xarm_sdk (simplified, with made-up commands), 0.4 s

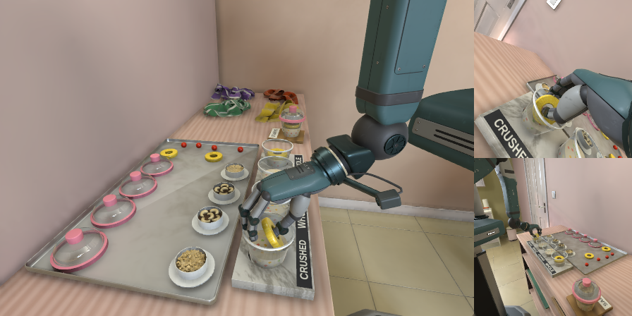R 114 466 72, 5 35 -93, 14 92 36, 20, tips 15 30 123, 24 65 125, 7 65 125. Base. Camera -174 596 375, 85 -26 -46, -30 -95 -2
arm.set_servo_cartesian([113.6, 466.0, 71.6, 159.1, -0.2, 171.5])
arm.set_gripper_position(179)
arm.move_thumb(15.3, 29.5, 123.1)
arm.move_index(23.6, 64.7, 125.1)
arm.move_middle(6.5, 64.8, 125.0)
base.move(0.0, 0.0, 0.0)

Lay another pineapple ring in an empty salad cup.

arm.set_servo_cartesian([113.9, 464.4, 73.7, 159.1, -0.1, 171.3])
arm.set_gripper_position(221)
arm.move_thumb(14.4, 24.7, 124.9)
arm.move_index(23.6, 64.8, 125.1)
arm.move_middle(6.5, 64.9, 124.9)
base.move(-0.2, 0.0, 0.0)
